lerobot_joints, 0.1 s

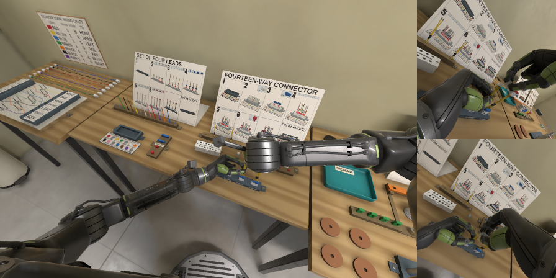R joints 83 33 -99 126 39 -96 110, 433 -93 954, 6 1 -100, 96 -26 5, 4, tips 15 37 125, 24 56 125, 6 56 126, -10 43 56, -22 42 51. L joints 26 25 -62 84 -17 16 139, 438 -86 883, -17 -98 -5, -99 17 0, 0, tips 15 -40 123, 24 -51 125, 6 -55 125, -9 -41 58, -21 -40 53. Torso joints 460. Base. Head 6 49. Camera 101 8 1427, 65 7 -75, 10 -99 0
{"right_j1.pos": 82.9, "right_j2.pos": 32.8, "right_j3.pos": -98.7, "right_j4.pos": 125.6, "right_j5.pos": 39.5, "right_j6.pos": -95.7, "right_j7.pos": 109.9, "right_grip.pos": 4, "right_thumb_x.pos": 14.6, "right_thumb_y.pos": 37.0, "right_thumb_z.pos": 124.7, "right_index_x.pos": 23.6, "right_index_y.pos": 55.9, "right_index_z.pos": 124.9, "right_middle_x.pos": 6.3, "right_middle_y.pos": 56.1, "right_middle_z.pos": 125.8, "right_ring_x.pos": -10.0, "right_ring_y.pos": 43.1, "right_ring_z.pos": 56.2, "right_little_x.pos": -22.3, "right_little_y.pos": 41.6, "right_little_z.pos": 51.0, "left_j1.pos": 26.2, "left_j2.pos": 24.7, "left_j3.pos": -62.3, "left_j4.pos": 84.0, "left_j5.pos": -16.7, "left_j6.pos": 15.6, "left_j7.pos": 138.7, "left_grip.pos": 0, "left_thumb_x.pos": 15.3, "left_thumb_y.pos": -40.1, "left_thumb_z.pos": 123.4, "left_index_x.pos": 24.0, "left_index_y.pos": -50.7, "left_index_z.pos": 124.9, "left_middle_x.pos": 5.9, "left_middle_y.pos": -55.3, "left_middle_z.pos": 124.8, "left_ring_x.pos": -9.4, "left_ring_y.pos": -40.6, "left_ring_z.pos": 58.0, "left_little_x.pos": -21.2, "left_little_y.pos": -40.3, "left_little_z.pos": 53.0, "t1.pos": 460.3, "forward.pos": 0.0, "left.pos": 0.0, "turn_left.pos": 0.0, "pan.pos": 6.0, "tilt.pos": 48.7}

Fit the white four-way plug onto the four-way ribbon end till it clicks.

{"right_j1.pos": 82.9, "right_j2.pos": 32.8, "right_j3.pos": -98.7, "right_j4.pos": 125.5, "right_j5.pos": 39.5, "right_j6.pos": -95.6, "right_j7.pos": 109.9, "right_grip.pos": 0, "right_thumb_x.pos": 15.7, "right_thumb_y.pos": 45.7, "right_thumb_z.pos": 122.2, "right_index_x.pos": 23.1, "right_index_y.pos": 51.8, "right_index_z.pos": 124.1, "right_middle_x.pos": 5.8, "right_middle_y.pos": 50.8, "right_middle_z.pos": 123.6, "right_ring_x.pos": -10.1, "right_ring_y.pos": 42.9, "right_ring_z.pos": 56.4, "right_little_x.pos": -21.7, "right_little_y.pos": 41.8, "right_little_z.pos": 51.6, "left_j1.pos": 28.0, "left_j2.pos": 26.0, "left_j3.pos": -64.7, "left_j4.pos": 85.4, "left_j5.pos": -15.8, "left_j6.pos": 13.2, "left_j7.pos": 141.4, "left_grip.pos": 0, "left_thumb_x.pos": 16.1, "left_thumb_y.pos": -47.5, "left_thumb_z.pos": 120.8, "left_index_x.pos": 22.4, "left_index_y.pos": -45.5, "left_index_z.pos": 122.8, "left_middle_x.pos": 6.0, "left_middle_y.pos": -51.5, "left_middle_z.pos": 123.0, "left_ring_x.pos": -9.9, "left_ring_y.pos": -41.4, "left_ring_z.pos": 56.8, "left_little_x.pos": -21.2, "left_little_y.pos": -41.1, "left_little_z.pos": 51.6, "t1.pos": 460.3, "forward.pos": 0.0, "left.pos": -0.1, "turn_left.pos": 0.0, "pan.pos": 6.0, "tilt.pos": 48.7}
